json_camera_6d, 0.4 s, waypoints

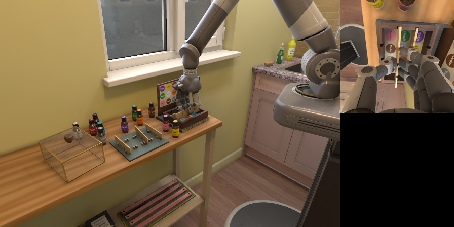R 88 -22 1081, -1 88 47, -67 -35 66, 0, tips 0 -11 175, 30 11 178, 0 10 178, -30 10 178. Base. Camera 543, -1 -89 -45
{"arm": {"position": [0.088, -0.022, 1.081], "rotation": [-0.745, 0.308, -0.592, -0.667, -0.352, 0.657], "gripper": 0.000, "thumb": [0.000, -0.011, 0.175], "index": [0.030, 0.011, 0.178], "middle": [0.000, 0.010, 0.178], "ring": [-0.030, 0.010, 0.178]}, "base": [0.000, 0.000, 0.000]}

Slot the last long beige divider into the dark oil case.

{"arm": {"position": [0.088, -0.019, 1.082], "rotation": [-0.745, 0.309, -0.591, -0.667, -0.352, 0.656], "gripper": 0.000, "thumb": [0.000, 0.007, 0.166], "index": [0.030, 0.002, 0.175], "middle": [0.000, 0.001, 0.174], "ring": [-0.030, 0.002, 0.174]}, "base": [0.000, 0.000, 0.000]}
